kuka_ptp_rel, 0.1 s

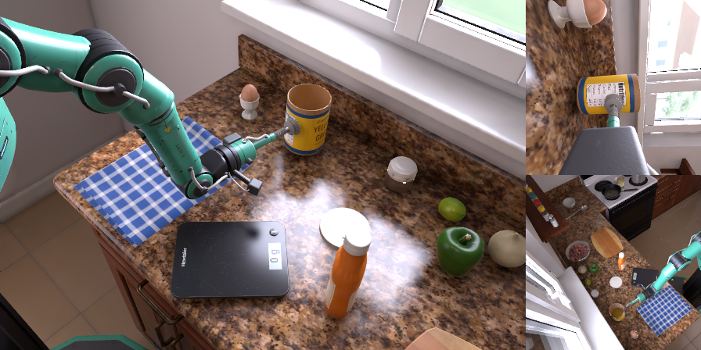R joints -38 83 28 55 0 -72 -90, 591 413 95, 79 61 -6, 5 3 100, 0. Torso joints 948. Camera 477 -347 769, 4 67 -74, 100 -4 2

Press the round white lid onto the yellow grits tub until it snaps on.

; hold
